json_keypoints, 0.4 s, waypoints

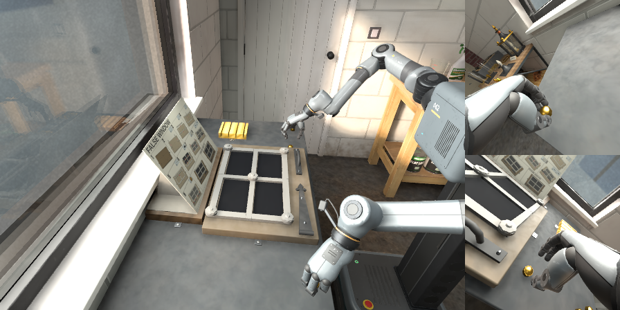R 569 -315 35, 2 1 -100, 100 0 2, 43, tips 16 17 124, 26 76 125, 6 77 125, -13 40 67. L 552 458 57, 0 0 -100, -64 -77 0, 18, tips 16 -28 123, 25 -63 125, 6 -62 125, -14 -43 56. Base. Camera 704 862 718, 12 -81 -57, -99 -13 -1
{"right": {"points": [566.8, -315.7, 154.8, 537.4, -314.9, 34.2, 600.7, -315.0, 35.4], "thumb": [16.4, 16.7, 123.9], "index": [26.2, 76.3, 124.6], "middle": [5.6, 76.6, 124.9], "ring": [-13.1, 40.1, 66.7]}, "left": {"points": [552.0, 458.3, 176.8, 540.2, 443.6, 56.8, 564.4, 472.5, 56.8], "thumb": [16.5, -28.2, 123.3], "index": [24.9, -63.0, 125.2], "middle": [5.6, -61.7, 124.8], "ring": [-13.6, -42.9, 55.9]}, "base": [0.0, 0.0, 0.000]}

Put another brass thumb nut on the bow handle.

{"right": {"points": [566.4, -328.1, 137.6, 537.1, -327.5, 17.0, 601.0, -327.7, 18.4], "thumb": [16.6, 16.5, 123.1], "index": [25.9, 76.9, 125.1], "middle": [5.6, 76.5, 125.0], "ring": [-13.1, 40.1, 66.8]}, "left": {"points": [552.3, 458.2, 176.4, 544.8, 449.1, 56.4, 559.6, 466.6, 56.4], "thumb": [17.7, -38.0, 120.8], "index": [24.9, -55.7, 123.1], "middle": [5.6, -59.6, 124.0], "ring": [-13.4, -42.4, 56.3]}, "base": [-0.6, 0.0, 0.000]}
